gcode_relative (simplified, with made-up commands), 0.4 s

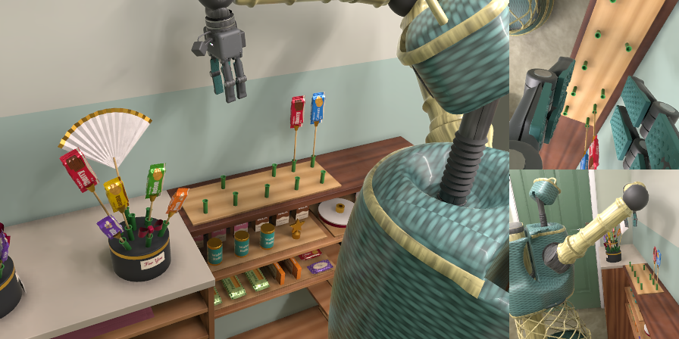R 626 -84 355, -6 -13 -99, 96 -27 -2, 46. Camera -127 655 815, 56 -62 -54, -73 -68 4

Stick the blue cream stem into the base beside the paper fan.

G91 G1 X-9.4 Y-94.9 Z-13.1 A1.5 B-0.9 C-1.5 S46.1
